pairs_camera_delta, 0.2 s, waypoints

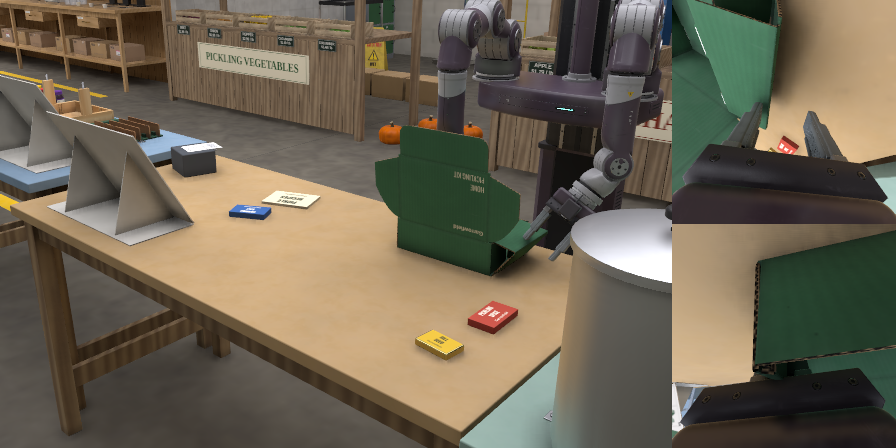R 201 5 1718, -37 93 -9, 76 24 -60, 13. L 441 46 1500, -60 77 23, 68 64 -35, 59. Base. Camera 662, 0 -93 -36

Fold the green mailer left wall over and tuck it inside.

R: position x=+1 y=+8 z=+3 rotation rx=-0.8 ry=-0.5 rz=+1.2 grip=-9 | L: position x=-28 y=-21 z=+19 rotation rx=-0.4 ry=+1.0 rz=-1.1 grip=+1 | base forward=+0 left=+0 turn_left=+0.0
